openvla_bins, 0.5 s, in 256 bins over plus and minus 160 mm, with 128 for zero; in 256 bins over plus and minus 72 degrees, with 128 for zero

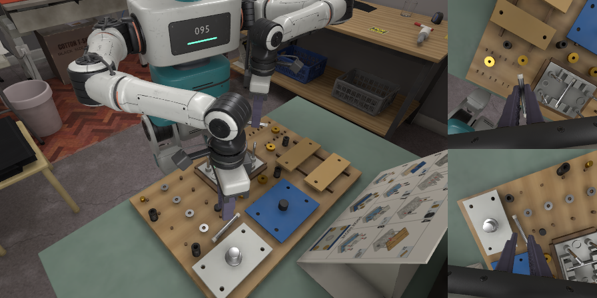R 4 135 606, -1 72 69, -27 -67 69, 22. L 97 -83 811, -1 72 70, -19 68 -71, 11. Base. Camera 619, 1 -72 -69

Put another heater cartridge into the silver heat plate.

128 128 128 128 128 128 44 103 156 80 127 155 154 17 128 128 128
